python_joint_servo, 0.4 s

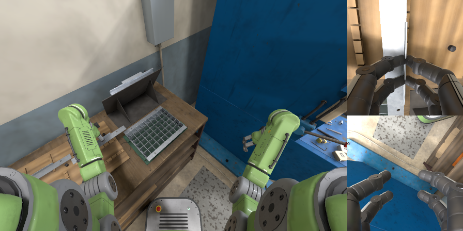R joints 35 -14 52 78 110 159 -2, 384 -410 107, 0 0 -100, 22 97 0, 40, tips 18 -28 146, 18 28 147, -18 28 147, -18 -28 147. L joints 30 -16 62 65 128 135 -38, 433 422 99, 6 7 -100, 72 69 9, 0, tips 18 5 145, 18 -6 145, -18 -6 145, -18 5 146. Torso joints 799. Base. Head 0 53. Camera 97 9 778, 60 0 -80, 0 -100 1
right.servo_j([0.614, -0.248, 0.910, 1.368, 1.917, 2.782, -0.041])
right.gripper.move(0.040)
right.move_thumb(0.018, -0.028, 0.146)
right.move_index(0.018, 0.028, 0.147)
right.move_middle(-0.018, 0.028, 0.147)
right.move_ring(-0.018, -0.028, 0.147)
left.servo_j([0.529, -0.284, 1.087, 1.136, 2.229, 2.352, -0.656])
left.gripper.move(0.000)
left.move_thumb(0.018, 0.005, 0.145)
left.move_index(0.018, -0.006, 0.145)
left.move_middle(-0.018, -0.006, 0.145)
left.move_ring(-0.018, 0.005, 0.146)
torso.move(0.799)
base.move(0.000, 0.000, 0.000)
head.move(0.000, 0.933)

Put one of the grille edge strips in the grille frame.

left.servo_j([0.291, -0.158, 1.019, 1.066, 2.194, 2.405, -0.447])
left.move_thumb(0.018, -0.022, 0.127)
left.move_index(0.018, 0.032, 0.116)
left.move_middle(-0.018, 0.032, 0.116)
left.move_ring(-0.018, -0.034, 0.114)
